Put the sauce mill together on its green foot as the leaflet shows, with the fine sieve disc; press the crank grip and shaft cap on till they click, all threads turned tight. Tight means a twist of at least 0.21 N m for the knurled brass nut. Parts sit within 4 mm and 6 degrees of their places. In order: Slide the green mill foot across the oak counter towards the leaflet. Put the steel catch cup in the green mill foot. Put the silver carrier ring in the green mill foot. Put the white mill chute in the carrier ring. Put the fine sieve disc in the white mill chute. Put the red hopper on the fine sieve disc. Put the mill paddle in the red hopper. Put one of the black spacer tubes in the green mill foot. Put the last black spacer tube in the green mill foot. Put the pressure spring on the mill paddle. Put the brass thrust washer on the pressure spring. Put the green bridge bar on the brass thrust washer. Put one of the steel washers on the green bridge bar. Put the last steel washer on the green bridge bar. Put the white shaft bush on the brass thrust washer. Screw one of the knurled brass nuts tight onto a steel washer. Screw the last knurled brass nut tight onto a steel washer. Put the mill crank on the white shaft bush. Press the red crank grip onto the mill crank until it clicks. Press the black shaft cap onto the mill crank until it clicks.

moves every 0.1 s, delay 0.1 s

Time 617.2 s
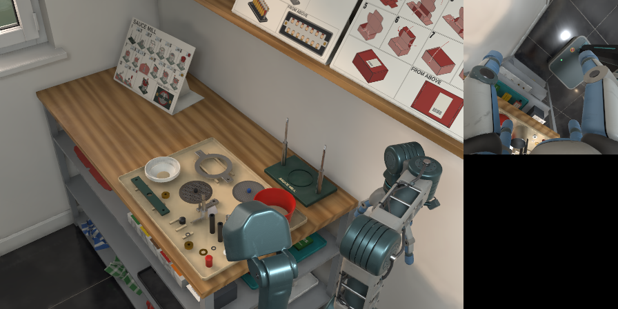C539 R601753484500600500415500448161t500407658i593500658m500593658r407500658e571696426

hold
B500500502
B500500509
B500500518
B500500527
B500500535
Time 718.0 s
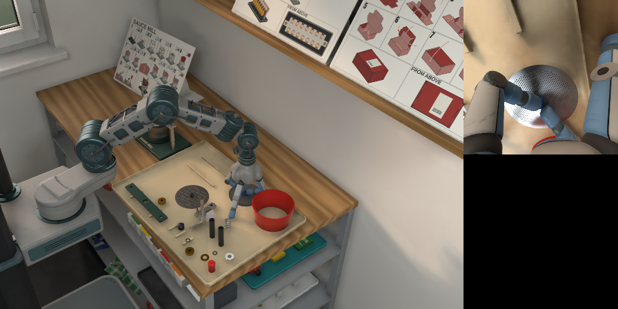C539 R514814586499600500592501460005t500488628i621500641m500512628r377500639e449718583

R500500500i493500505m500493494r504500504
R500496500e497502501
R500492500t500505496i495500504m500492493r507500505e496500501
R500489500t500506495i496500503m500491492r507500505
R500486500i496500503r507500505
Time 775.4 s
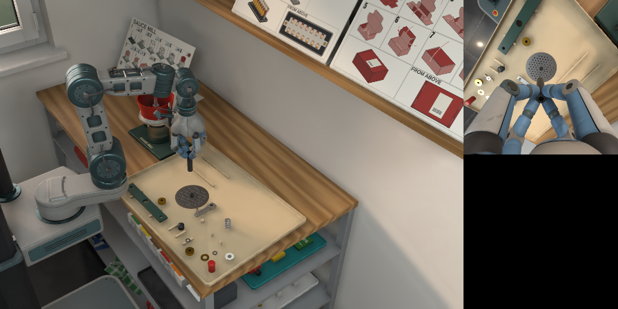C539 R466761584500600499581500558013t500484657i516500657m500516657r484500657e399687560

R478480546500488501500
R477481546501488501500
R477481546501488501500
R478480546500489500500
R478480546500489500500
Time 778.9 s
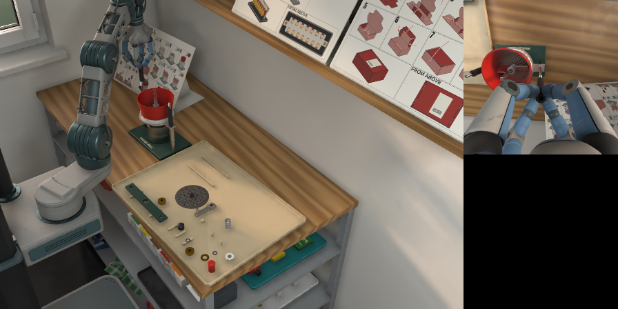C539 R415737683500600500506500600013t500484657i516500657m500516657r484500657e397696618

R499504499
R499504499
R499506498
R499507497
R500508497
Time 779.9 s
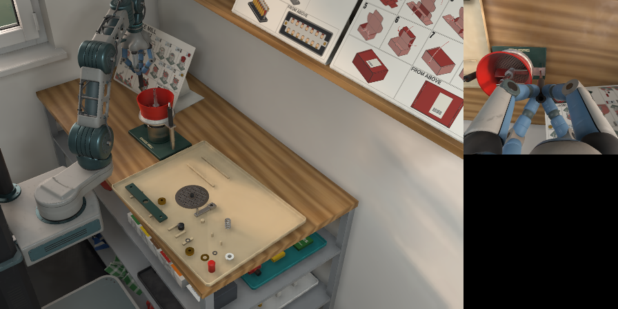C539 R414743682500600500506500600013t500484657i516500657m500516657r484500657e396694614

R500500500
hold
R500501500
R500506500
R500511499
R500515500
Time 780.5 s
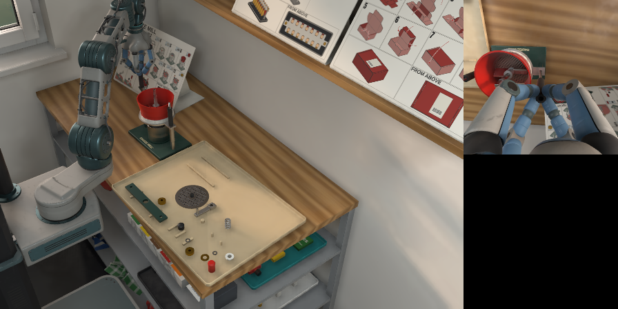C539 R414744683500600500506500600013t500484657i516500657m500516657r484500657e396694614

R500516500e507503499
R500516500
R502515499
R500514500
R500516500
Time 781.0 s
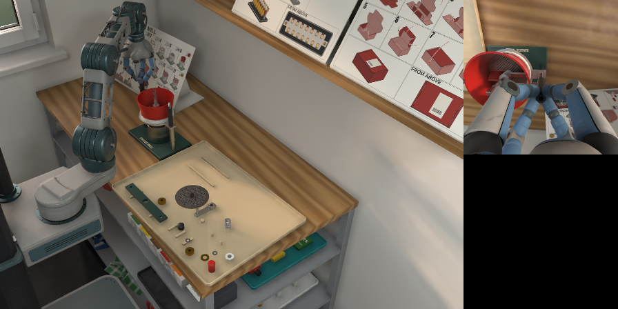C539 R415753683500600500506500600013t500484657i516500657m500516657r484500657e398695613

R500516500e524516495
R499515499
R500514498
R499511500
Re509532502
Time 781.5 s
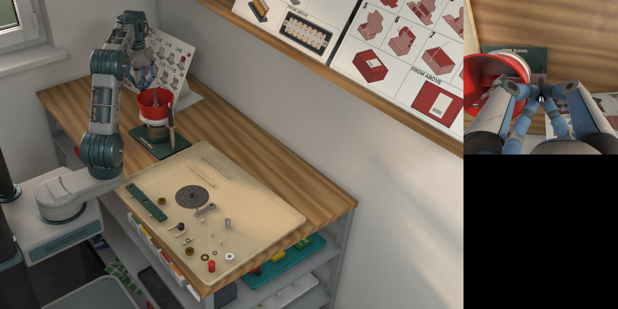C539 R414760683500600500506500600013t500484657i516500657m500516657r484500657e404699611

Re496528511
hold
hold
hold
hold
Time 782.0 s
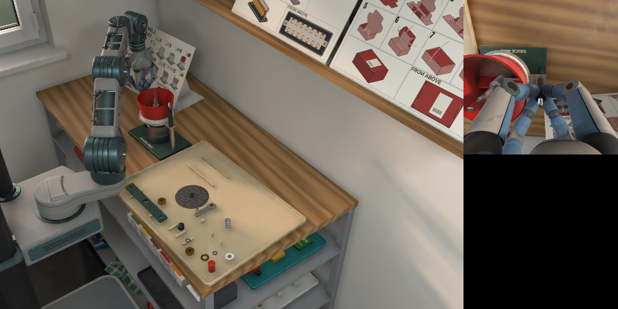C539 R414762683499600500506500600013t500484657i516500657m500516657r484500657e404707614

Rt500505498i492499496m500491496r508499496
R500501500t500502500i497500499m500497499r503500499
Rt500499500i501500500m500501500r499500500
Rt500497500i503500500m500503500r497500500
Rt500496499i504500499m500504499r496500499
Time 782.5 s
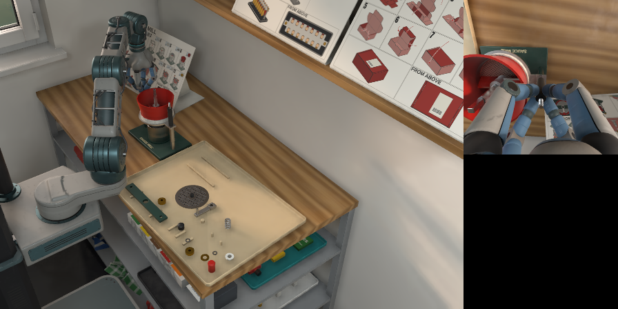C539 R414762683500600500506500600015t500483658i517500657m500517657r483500658e404706614

Ri503500500
Rt500497500m500502500r497500500
Rm500502500
Ri501500501m500501501
Ri501500500r499500500
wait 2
R500492500
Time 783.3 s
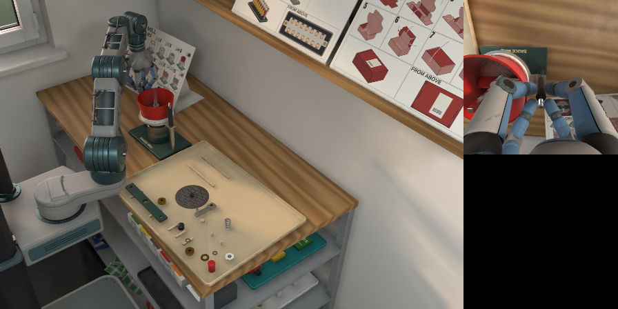C539 R414762683500600500506500600024t500479657i521500657m500521658r479500657e404706614

R501484500
R500481500
R500481500
R500480500m500501500
R500479500
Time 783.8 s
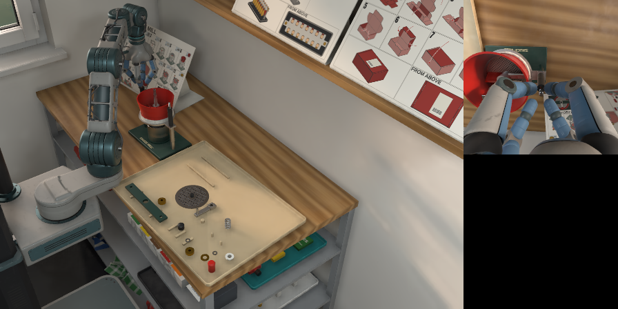C539 R415753683500600500506500600024t500478657i522500657m500521658r478500657e401699614

R500476496500501500500
R501473492
R504472488500502499500
R510483475500506500500
R516498460500510500500
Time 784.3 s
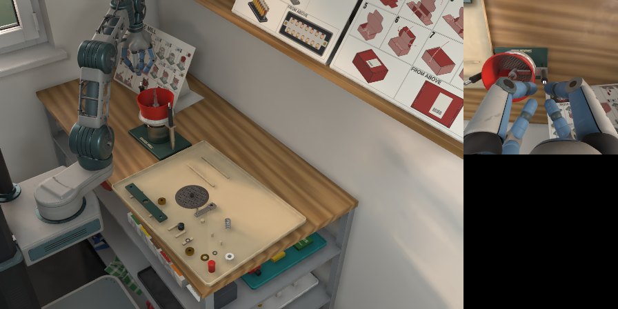C539 R415740679500600501508499600025t500478657i522500657m500522658r478500657e397693612

R515505460500510500500e498489464
R510506471500507500500e497493476
R505507482499505500500e501497484
R507507482499505501500e509499486
R510506480500505501500e518502486
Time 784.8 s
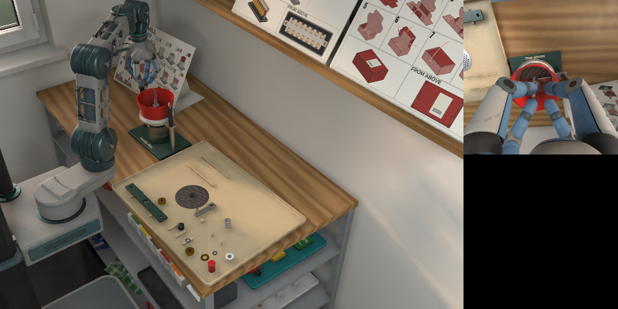C539 R421743663500600501523499597025t500478657i522500657m500522658r478500657e397688596

R508508479500504500500e523504483
R508510477499505500500
R508509474499506500500
R508508475500506500500
R510510469500507501500
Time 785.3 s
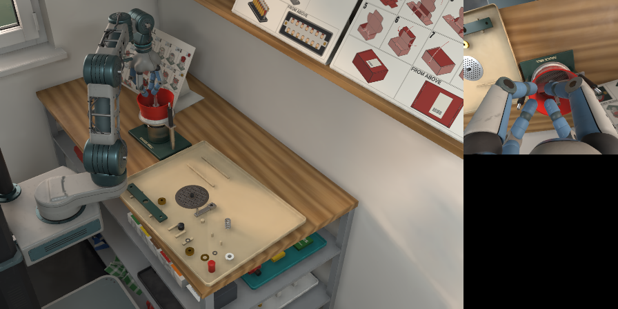C539 R426747651500600500532500595025t500478657i522500657m500522658r478500657e406690587

R515514459500510501500
R519516451500512501500
R520517449500512500500
R521518450500512500500
R523518451499513500500
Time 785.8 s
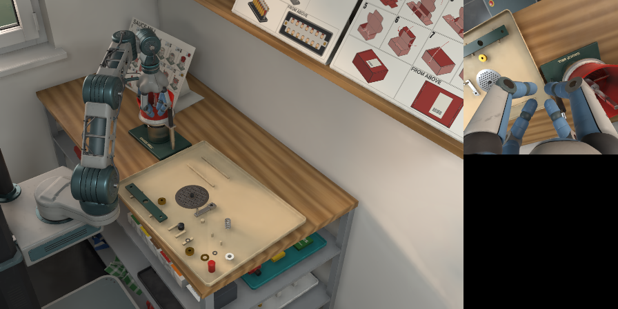C539 R435755628500600501550499587025t500478657i522500657m500522658r478500657e409698570

R526518451499513501500
R528518452500513501500
R529518453500513500500
R529518454499513500500
R531518455499513500500
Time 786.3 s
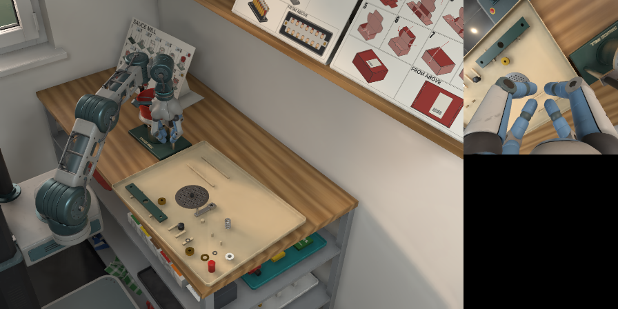C539 R449764603500600501569499573025t500478657i522500657m500522658r478500657e406708557

R533518456500513500500
R534518457500513500500
R535518458499512500500
R537518459499512500500
R537517460500513499500
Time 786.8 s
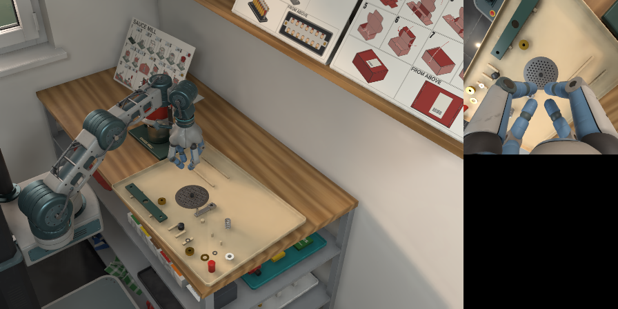C539 R467774580499600500584501555025t500478657i522500657m500522658r478500657e411717550

R537517461500513499500
R537517461500513500500e527518486
R538518461500512500500e529518486
R538518461500512499500e530519487
R536518463500512499500e528519486
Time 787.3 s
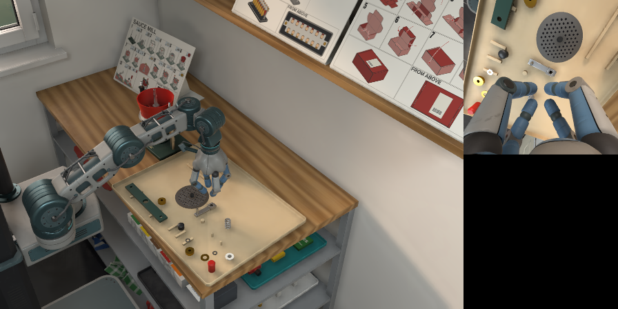C539 R487783559499600500594501534025t500478657i522500657m500522658r478500657e425726542

R533518466500511499500
R524519475500508499500
R511518488
R502514498
hold
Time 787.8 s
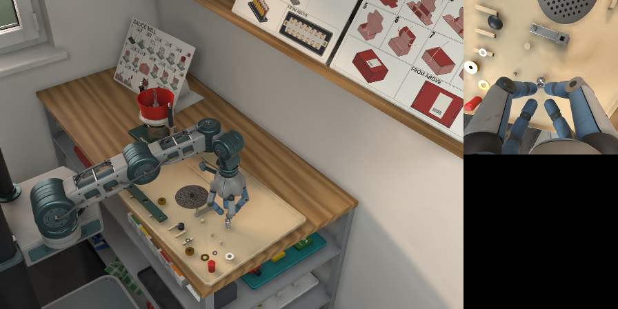C539 R499793546499600501598500521025t500478657i522500657m500522658r478500657e436736536

hold
hold
hold
hold
R500510500t500497500i503500500m500502500r497500500
R501519500499501501500
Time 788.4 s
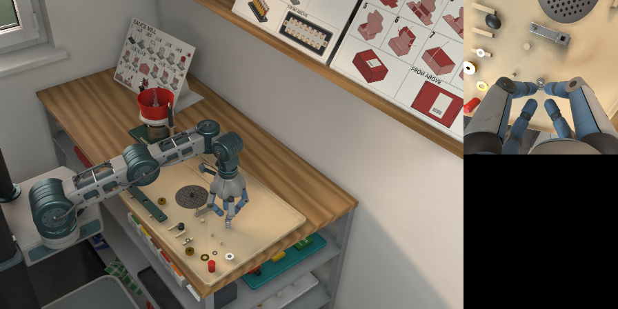C539 R499794547500600501598500521025t500478657i522500657m500522658r478500657e436738536

R501523501
R500520501500500500500
R499516500
R500511500
R500506500
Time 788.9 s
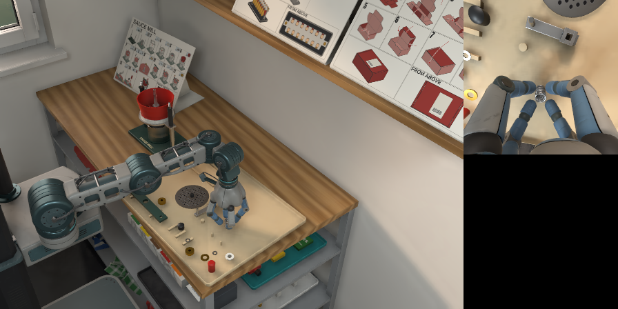C539 R499804547499600500598501520030t500476657i524500657m500524658r476500657e436747537

R500502500
hold
hold
Rt500505500i496500500m500495500r505500500
hold
Rm500495500
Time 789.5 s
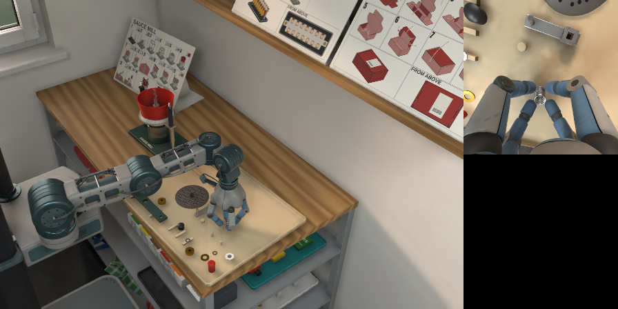C539 R499805547499600500598501520028t500476657i524500657m500524658r476500657e436749537

Rt500505500i496500500m500494500r505500500
Rt500505500i496500500m500494500r505500500
Rt500502500i496500500m500497499r505500500
Rt500499500i496500500m500500499r499500500
Rt500504498i497500498m500493497r505500497
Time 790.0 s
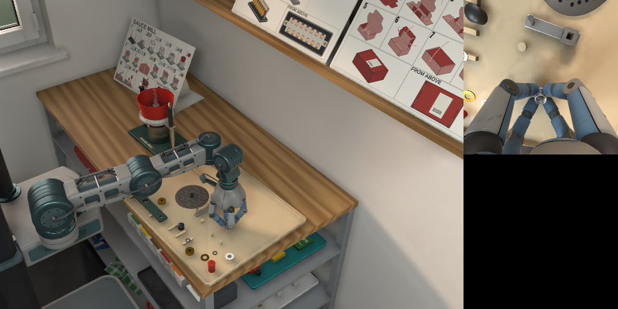C539 R499805547500600500598500520018t500482658i519500658m500518659r482500658e436749537

Rt500508497i492500496m500488495r510500495
Rt500509496i491500495m500486494r512500494
Rt500507497i493500496m500489495r509500496
hold
Ri493500497
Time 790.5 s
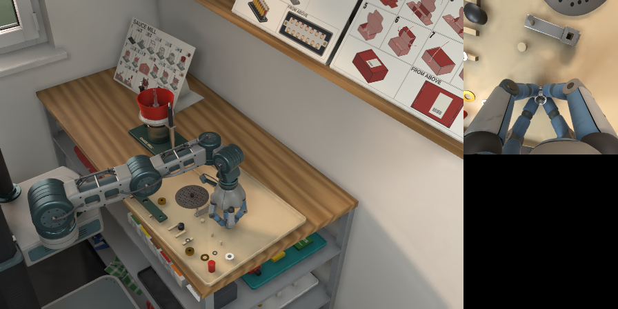C539 R499805547499600500598501520016t500483658i518500657m500517658r483500657e436749537

hold
hold
R500495500
R500490500
R500483500
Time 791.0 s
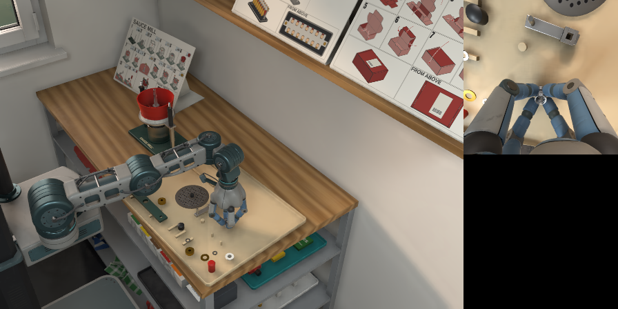C539 R499804547500600500598500520016t500483658i518500657m500517658r483500657e436748537

R498477502
R489471512500497500500
R477468524500493500500
R469471532500490500500
R466476536500489500500t500508496i491500495m500488494r511500495
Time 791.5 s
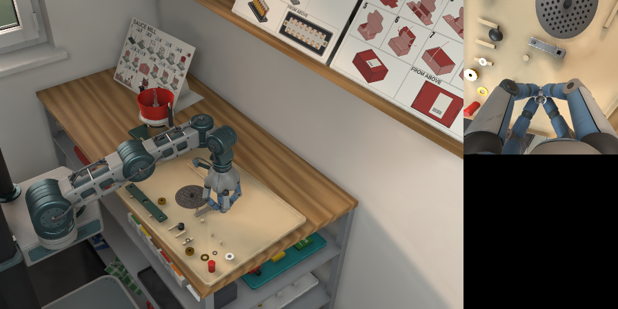C539 R493790553500600500596500527016t500483658i518500657m500517658r483500657e432736539

R466480537499489501500i490500495m500487494
R465481537499489501500t500509496i489500495m500486493r512500494
R465481538500489501500
R465480537500489501500i490500495
R466480538500489501500t500507497i492500496m500488494r510500495
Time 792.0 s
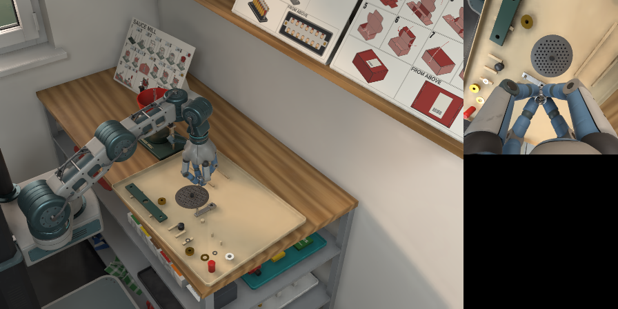C539 R474779573500600500589500545015t500483657i517500657m500517658r483500657e418724546

R467480540500489501500t500508496i490500495m500487493r512500494
R469480541500489500500t500507497i492500496m500488494r510500495
R471480541500489500500t500506497i493500497m499490495r508500496
R472480542500489501500
R474480543500489501500
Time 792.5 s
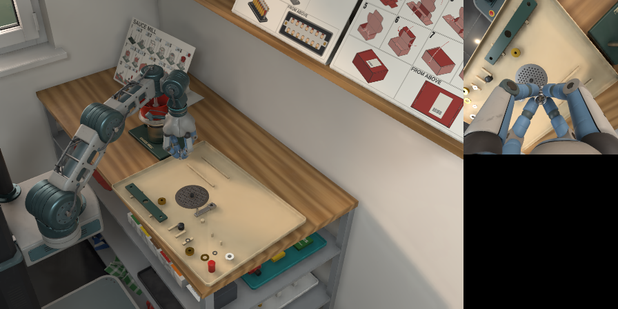C539 R458769594500600500578500562016t500483657i517500657m500517658r483500657e409713554

R476480544500489500500
R477480545500489500500
R478480546500489500500
R480480547501489501500
R482480548501489500500
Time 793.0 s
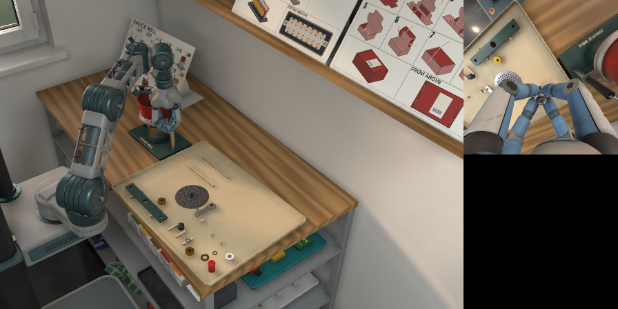C539 R445758618500600499564501577016t500483657i518500657m500517658r483500657e410702563

R483480548500489500500
R484480547500489500500
R485482546501490500500
R488486535501492500500
R492491522500495500500
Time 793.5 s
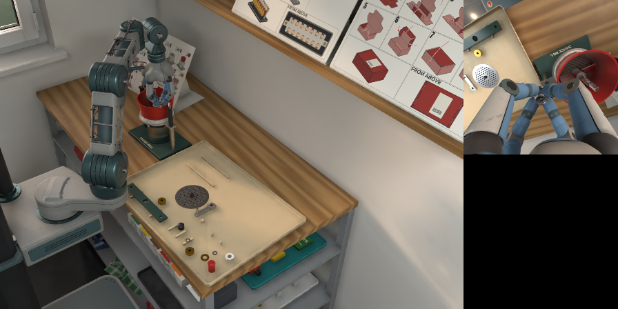C539 R437748642499600500548501588016t500483657i518500657m500517658r483500657e412693578

R496493514500497499500
R497494513501497499500
R496494514501497500500
R497494514500497500500e485494513
R497494514500497499500e476492515
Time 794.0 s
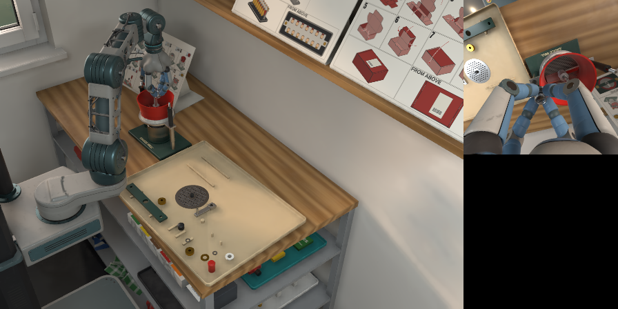C539 R435745650499600500543500590016t500483657i518500657m500517658r483500657e408690586

R491494519500496499500e474496520
R490491526500495500500t500507497i492500496m499489495r510500496
R491490530500493500500t500506497i493500496m499490495r508500496
R494496525500494500500m499490495
R496504516500497500500t500507497i492500496m499489495r510500496
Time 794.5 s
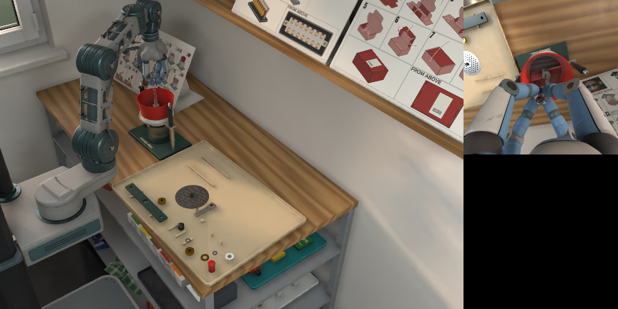C539 R430740662499600499533501594016t500483657i518500657m500517658r483500657e400689597

R498509507501498500500t500508497i490500496m499488495r511500495
R499509502m499488494
R500506500m499487494
Rm499487494
hold
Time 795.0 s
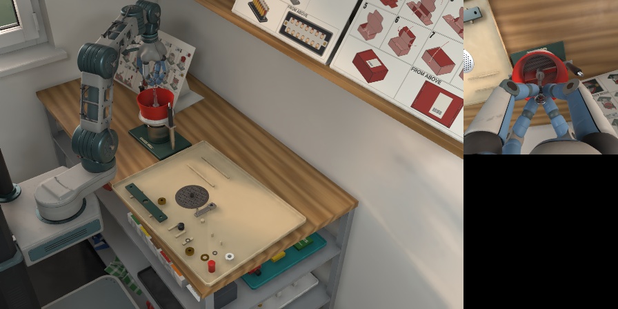C539 R429744665500600500531500595015t500483658i517500657m500517658r483500657e400690601

Rt500506497i493500496m499490495r508500496
Rm499490495
R501502500m499490495e506501497
R500505498m499490495e511503495
R500506497m499490495e512505496
R499504498501500500500i493500497m499490495e510506498
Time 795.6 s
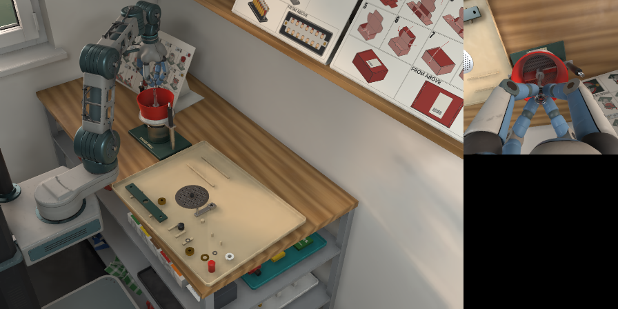C539 R430745665500600500531500595016t500483657i518500657m500517658r483500657e403690600

R499504499m499490496
R499505499m499490496
R500506500m499490496
R501507500m499490495
R501508500m499490495
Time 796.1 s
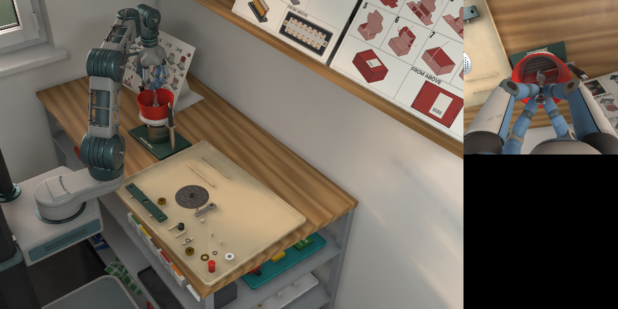C539 R429748665500600501531499595016t500483657i518500657m500517658r483500657e407693599

R500509500m499490495
R500510500m499490495
R500511500m499490495
R500513500m499490495
R500515500m499490495
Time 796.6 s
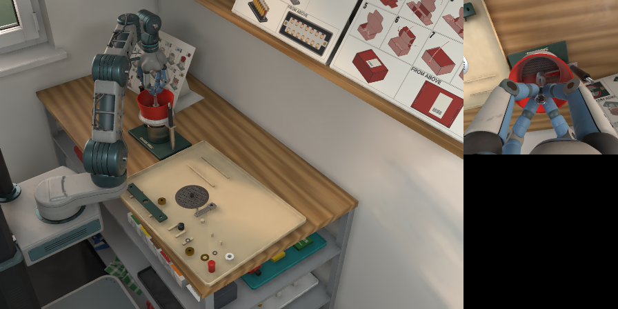C539 R429753665500600501531499595016t500483657i518500657m500517658r483500657e409698599

R500515500m499490495
R500514500m499490495
R500514500m499490495
R500514500m499490495
R500511500m499490495
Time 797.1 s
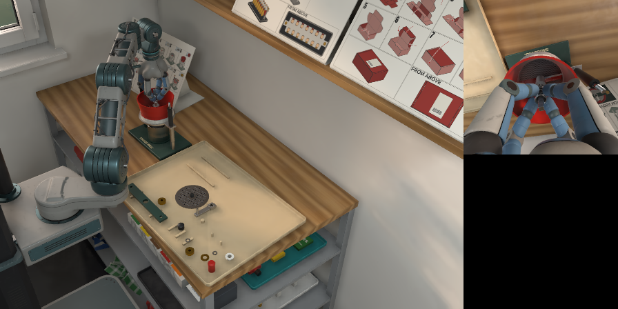C539 R429761665500600501531500595016t500483657i518500657m500517658r483500657e411705600

R500507500m499490496
Rm499490496
Rm499490496r509500496
Rm499490495
Rm499490495
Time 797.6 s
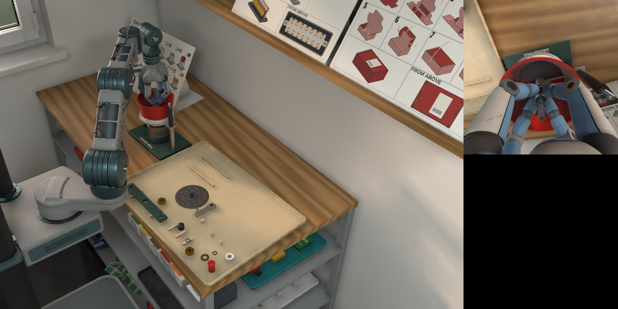C539 R429764665500600501531500595016t500483657i518500657m500517658r483500657e411709600

Rt500504498i495500498m499493497r506500497
Rt500501499i499500499m500498499r502500499
Rt500499500i501500500m500501500r499500500
Rt500497500i503500500m500504500r497500500
Rt500495500i505500500m500506500r495500500
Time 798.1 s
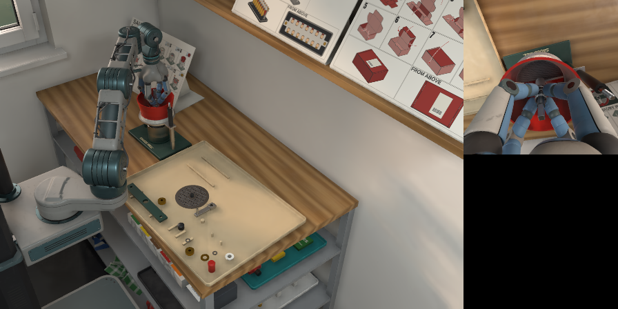C539 R429764665500600501531499595018t500482657i519500657m500518658r482500658e411709600

Rt500495500i506500500m500507499r495500500
Ri503500500m500504499
Rt500499500m500501499
hold
Rm500499500
hold
Ri500500501
hold
R500499499
R500492499
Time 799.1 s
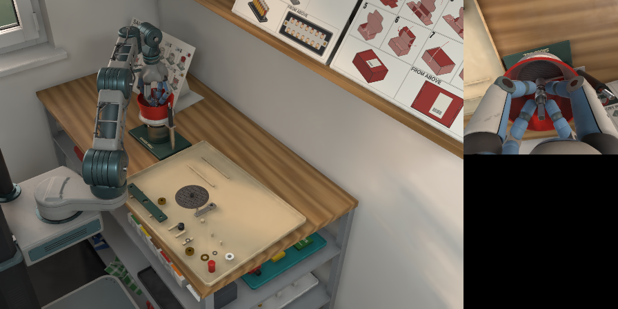C539 R429764665500600501531499595029t500476658i524500658m500524657r476500658e411709600

R500485500
R500482500
R500481500
R500481500
R500481500
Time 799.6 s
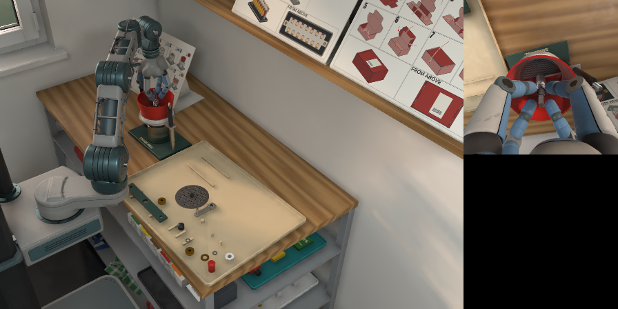C539 R429757665499600501531499595028t500476658i524500658m500524657r476500658e410702599

R500481500
R500480500
R500480501
R499483500e481486502
R499490499e486493501
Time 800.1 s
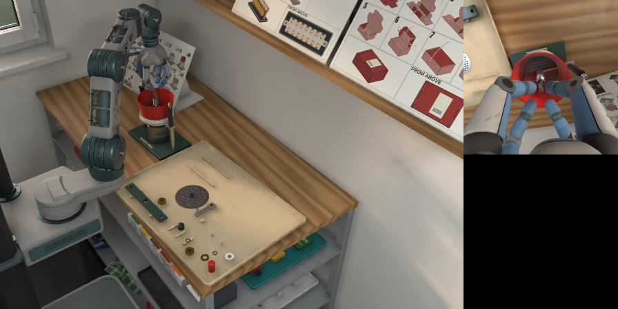C539 R430746665499600501531499595028t500476658i524500658m500524657r476500658e406692599

hold
hold
hold
Rt500501500
Rt500510500i499500502m500498502r501500502
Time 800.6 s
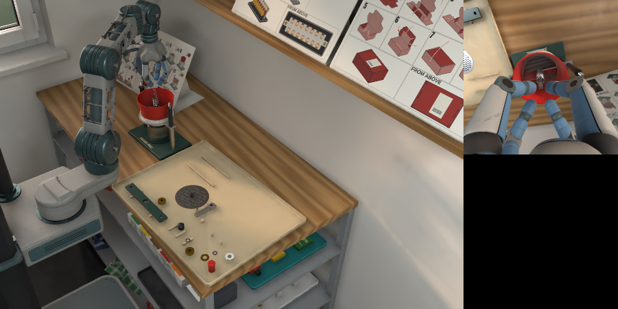C539 R429744665499600501531499595028t500476658i524500658m500524657r476500658e402690599

Rt500528497i500500506m500500506r500500506
Rt500542490i500500508m500501508r500500508
Rt500543484i503500508m500504508r497500508
Rt500530484i501500504m500500504r499500504
Rt500516489i497500501m500499502r502500501
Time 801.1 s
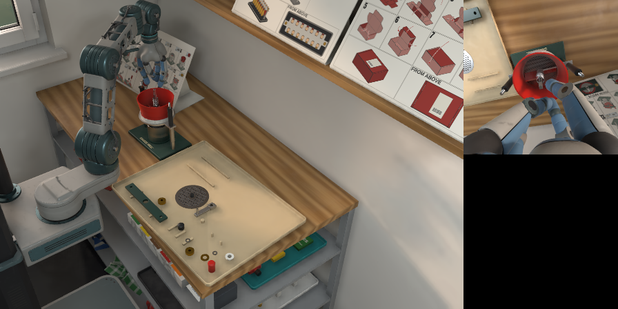C539 R429744665499600501531500595000t500518650i526500667m500529667r474500667e402690599

Ri495500499r505500499
Rt500504497i494500496m500491497r506500496
Rt500493504i490500485m500488485r506500486
Rt500485507i497500469m500487468r505500470
Rt500478509i501500462m500492458r499500462
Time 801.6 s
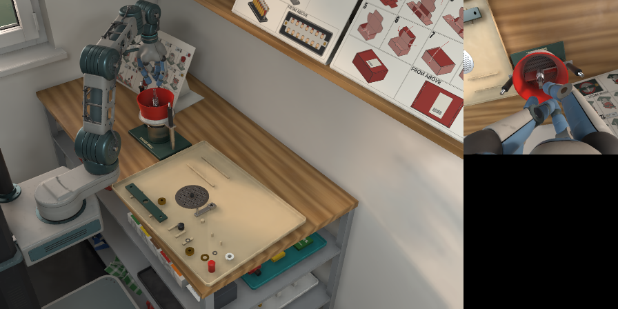C539 R429744665499600501531499595000t500520649i516500660m500529664r482500660e402690599

Rt500481508i506500470
Rm500495477
Rt500496502
Rm500500497r499500497
B499500500
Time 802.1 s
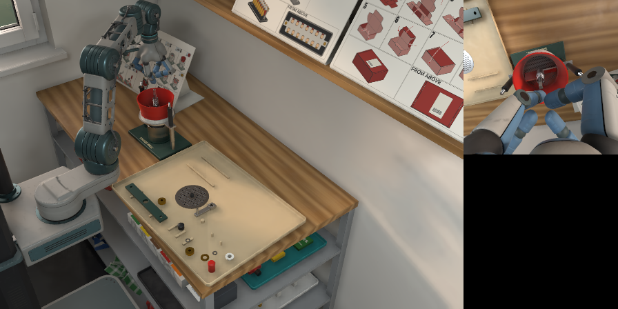C539 R429744665499600501531499595004t500499658i520500625m500522626r480500625e402690599

B490500500
B479500500
Rt500501500m500499500 B475500501
B483500501
hold
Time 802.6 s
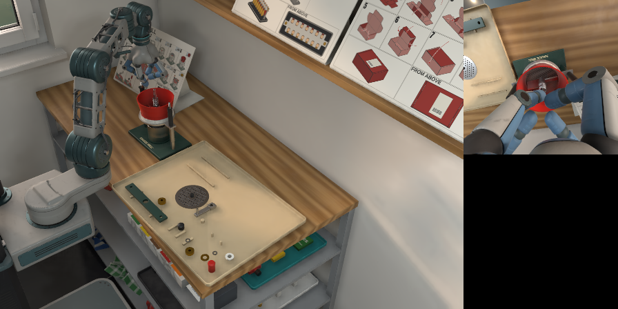C539 R422743659500600501531499595003t500499658i520500625m500521624r480500624e396690595

hold
hold
hold
hold
hold
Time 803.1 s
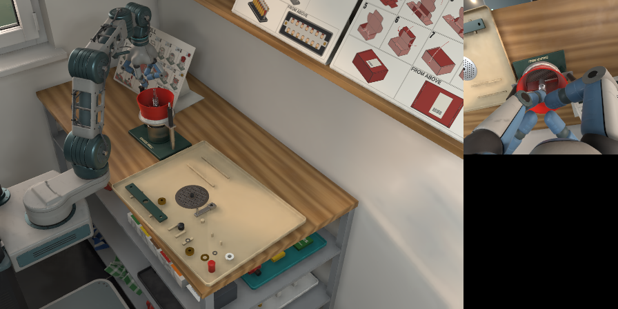C539 R422744659499600501531499595002t500500658i520500625m500521624r480500624e395690594

hold
hold
R504499490500503500500
R508499481500506500500
R510501476500507500500
R510505478500506500500e512500481
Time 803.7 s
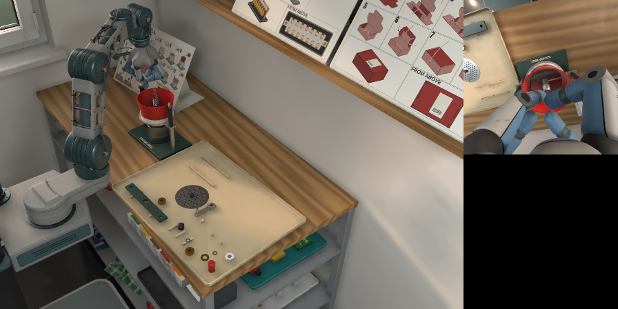C539 R424744656500600501535499593002t500500658i520500625m500521624r480500624e395689590

R509508479500506500500e519504480
R510508477500507500500e519506479
R510509473499508500500e517507476
R512511469499509500500e515511472
R514513463500510501500e511514471
